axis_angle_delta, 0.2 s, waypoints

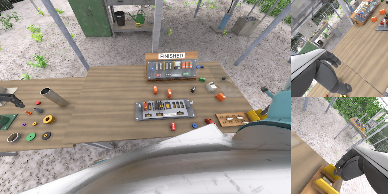R 116 -740 71, 0 0 -100, -23 -97 0, 0, tips 15 41 123, 21 53 125, 4 53 125. L 388 400 263, 1 0 -100, -87 50 -1, 66, tips 15 -6 124, 21 -88 125, 4 -87 125. Base. Head -18 57. Camera 111 -22 587, 52 -17 -84, -31 -95 0

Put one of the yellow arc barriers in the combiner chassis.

right position: 1.4 2.6 6.7; rotation: -0.05 0.01 1.00 10.3; thumb: 0.9 4.8 -3.7; index: -0.3 -3.6 -2.5; middle: 0.2 -2.0 -1.3
left position: 0.0 0.0 0.0; gripper: 6.6; thumb: 0.0 0.0 0.0; index: 0.0 0.0 0.0; middle: 0.0 0.0 0.0
base: 0.0 0.0 0.0
